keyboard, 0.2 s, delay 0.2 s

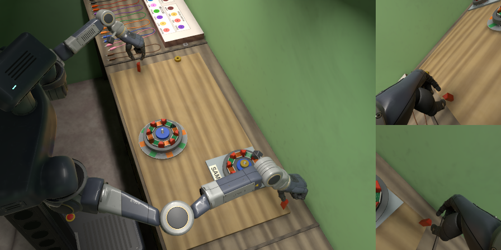R 351 1115 565, 7 98 -16, 92 0 40, 12, tips 15 28 124, 15 66 125, 7 43 74, -10 40 66, -21 39 60. L -231 1116 1272, 0 100 0, -100 0 0, 12, tips 15 -28 124, 15 -66 126, 6 -43 74, -10 -40 66, -22 -39 59. Base. Camera 2011, 0 79 62, 100 0 0

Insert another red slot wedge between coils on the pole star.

R> x1 L> d1 f8
